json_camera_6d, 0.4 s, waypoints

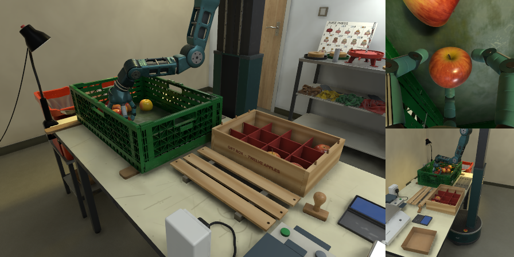R -305 -31 1088, 1 89 46, 100 4 -8, 76, tips 0 -47 153, 40 23 152, -40 23 152. Base. Camera 532, 0 -89 -45
{"arm": {"position": [-0.305, -0.031, 1.088], "rotation": [0.090, -0.455, 0.886, 0.996, 0.036, -0.082], "gripper": 0.076, "thumb": [0.000, -0.047, 0.153], "index": [0.040, 0.023, 0.152], "middle": [-0.040, 0.023, 0.152]}, "base": [0.000, 0.000, 0.000]}

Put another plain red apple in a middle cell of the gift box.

{"arm": {"position": [-0.305, -0.032, 1.088], "rotation": [0.090, -0.455, 0.886, 0.996, 0.037, -0.082], "gripper": 0.052, "thumb": [0.000, -0.037, 0.152], "index": [0.035, 0.021, 0.152], "middle": [-0.033, 0.020, 0.152]}, "base": [0.000, 0.000, 0.000]}
